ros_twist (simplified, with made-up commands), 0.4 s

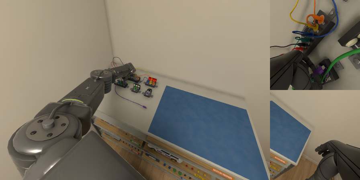R 344 -420 309, 0 0 -100, 100 1 0, 81, tips 13 -10 103, 18 89 104, 3 90 105, -11 90 102, -24 88 86. L 588 524 34, -43 29 -86, -82 -51 24, 3, tips 14 -27 90, 15 -48 91, 6 -38 53, -8 -35 48, -18 -35 43. Base. Head 37 46. Camera 118 47 622, 56 42 -72, 60 -80 0

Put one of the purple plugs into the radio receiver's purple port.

right_twist: {linear: {x: 0.000, y: 0.000, z: 0.000}, angular: {x: 0.00, y: 0.00, z: 0.00}}
right_gripper: {position: 0.081}
right_thumb: {thumb_x: 0.000, thumb_y: 0.000, thumb_z: 0.000}
right_index: {index_x: 0.000, index_y: 0.000, index_z: 0.000}
right_middle: {middle_x: 0.000, middle_y: 0.000, middle_z: 0.000}
right_ring: {ring_x: 0.000, ring_y: 0.000, ring_z: 0.000}
right_little: {little_x: 0.000, little_y: 0.000, little_z: 0.000}
left_twist: {linear: {x: 0.009, y: -0.001, z: 0.009}, angular: {x: 0.43, y: -0.10, z: -0.45}}
left_gripper: {position: 0.000}
left_thumb: {thumb_x: 0.000, thumb_y: 0.000, thumb_z: 0.000}
left_index: {index_x: 0.000, index_y: 0.000, index_z: 0.000}
left_middle: {middle_x: 0.000, middle_y: 0.000, middle_z: 0.000}
left_ring: {ring_x: -0.002, ring_y: -0.004, ring_z: -0.004}
left_little: {little_x: 0.000, little_y: 0.000, little_z: 0.000}
cmd_vel: {linear: {x: 0.000, y: 0.000}, angular: {z: 0.000}}
head: {pan: 0.00, tilt: 0.00}
